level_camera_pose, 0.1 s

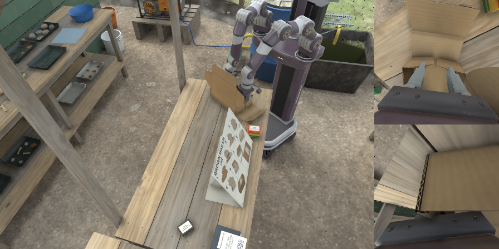R 114 1263 1380, -48 84 -25, 63 13 -77, 19. L 268 1207 1196, -1 100 -1, -82 -2 -58, 52. Base. Camera 1288, -6 76 65, 100 8 0
R528816595452584475563513423019 L567802549499600499418498442052 B500500500

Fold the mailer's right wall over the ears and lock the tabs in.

R528819595450583475562515423017 L567804549500600499418499442053
